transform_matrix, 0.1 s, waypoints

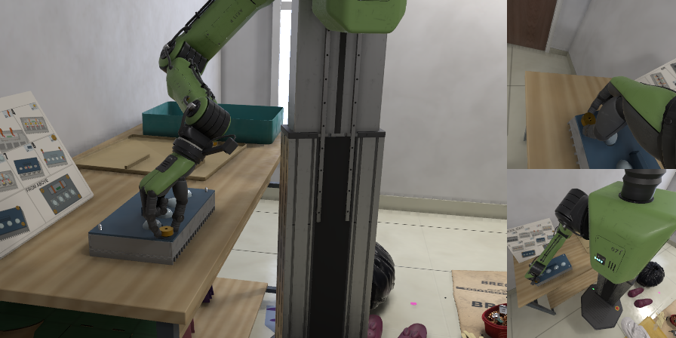R 313 -441 68, 0 0 -100, 47 -88 0, 12, tips 13 28 125, 17 65 125, 6 45 69, -10 42 62. Base. Camera 1254 -411 461, -95 14 -28, 14 99 2
matrix: 0.883 0.469 0.004 0.313 0.469 -0.883 0.003 -0.441 0.005 -0.001 -1.000 0.068; gripper: 0.012; thumb: 0.013 0.028 0.125; index: 0.017 0.065 0.125; middle: 0.006 0.045 0.069; ring: -0.010 0.042 0.062
base: 0.000 0.000 0.000

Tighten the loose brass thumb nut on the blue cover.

matrix: 0.884 0.468 0.005 0.314 0.468 -0.884 0.000 -0.440 0.005 0.003 -1.000 0.067; gripper: 0.000; thumb: 0.017 0.033 0.123; index: 0.016 0.061 0.124; middle: 0.006 0.045 0.068; ring: -0.010 0.042 0.061
base: 0.000 0.000 0.001
